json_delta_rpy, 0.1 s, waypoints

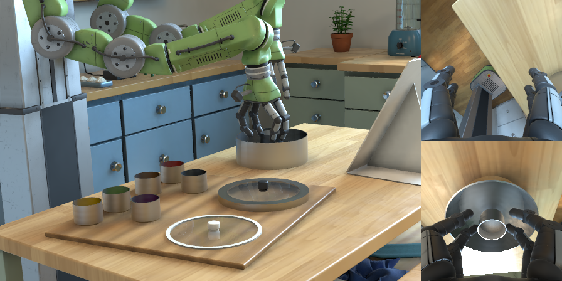R 543 59 70, 4 13 -99, -94 34 1, 60, tips 18 -38 139, 18 38 139, -18 34 148, -18 -34 148. L 431 361 127, -1 0 -100, 69 -73 0, 126, tips 18 74 147, 18 -74 147, -18 -74 147, -18 74 147. Base. Camera 1224 -1503 446, -46 86 -22, 89 46 -5

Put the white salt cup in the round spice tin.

{"right": {"position": {"x": 0.1, "y": 0.2, "z": -22.0}, "rotation": {"roll": 0.0, "pitch": -0.5, "yaw": -0.1}, "thumb": {"thumb_x": 0.0, "thumb_y": -0.4, "thumb_z": 0.9}, "index": {"index_x": 0.0, "index_y": 0.3, "index_z": 0.0}, "middle": {"middle_x": 0.0, "middle_y": -9.0, "middle_z": -1.2}, "ring": {"ring_x": 0.0, "ring_y": 8.7, "ring_z": -1.1}}, "left": {"position": {"x": -0.2, "y": -0.6, "z": 0.4}, "rotation": {"roll": 0.1, "pitch": 0.0, "yaw": 0.0}}, "base": {"forward": -0.3, "left": -0.3, "turn_left": 0.0}}
